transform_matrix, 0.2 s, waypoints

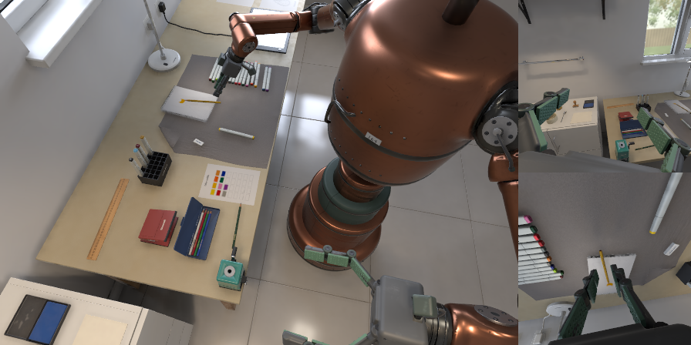R 331 -587 99, 39 -25 -89, 57 82 1, 30. L 615 254 515, 64 -75 -18, -76 -57 -32, 138. Camera 708 289 1027, -28 -42 -87, -83 55 0
right matrix: -0.726 0.569 0.385 0.331 0.510 0.822 -0.254 -0.587 -0.461 0.012 -0.887 0.099; gripper: 0.030
left matrix: -0.141 -0.756 0.640 0.615 -0.340 -0.570 -0.748 0.254 0.930 -0.323 -0.177 0.515; gripper: 0.138

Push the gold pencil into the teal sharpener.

right matrix: -0.712 0.615 0.339 0.332 0.553 0.789 -0.268 -0.591 -0.432 -0.003 -0.902 0.072
left matrix: -0.141 -0.756 0.639 0.615 -0.339 -0.569 -0.749 0.254 0.930 -0.323 -0.176 0.515
